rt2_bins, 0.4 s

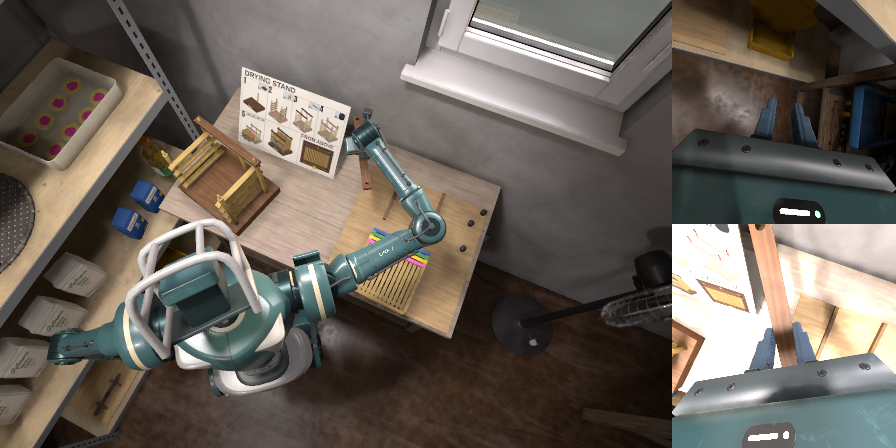R 461 -473 755, 33 -11 -94, -17 -98 6, 25. L 183 339 317, 62 13 -77, 63 -66 40, 22. Base. Camera -163 -210 1850, 34 -10 -93, -27 -96 0

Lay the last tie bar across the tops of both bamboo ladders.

0 131 201 149 120 133 141 255 128 128 128 128 128 128 203 128 128 128
